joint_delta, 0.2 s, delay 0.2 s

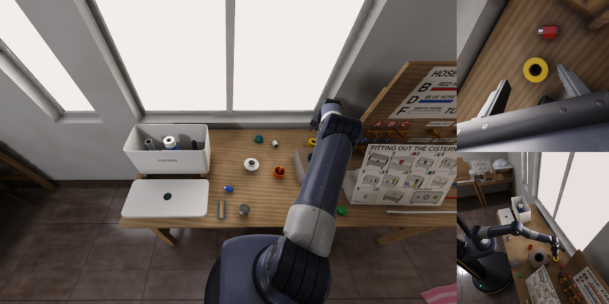R joints 26 76 30 -5 55 -165, 711 -343 125, 26 -22 -94, -64 -77 0, 77. Torso joints 532. Base. Camera 18 153 802, 63 0 -78, 0 -100 0

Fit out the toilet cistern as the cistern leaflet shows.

R500531485499484502500
